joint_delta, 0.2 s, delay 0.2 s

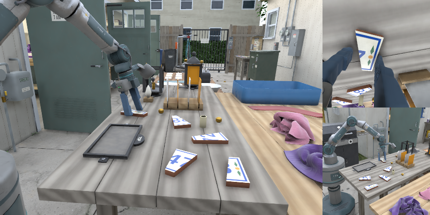R joints -57 37 91 -21 43 100, 432 506 25, 31 2 -95, 46 87 17, 59. Torso joints 83. Base. Camera 586 -411 310, -5 96 -29, 100 5 0

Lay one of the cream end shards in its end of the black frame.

R501502498501501499460
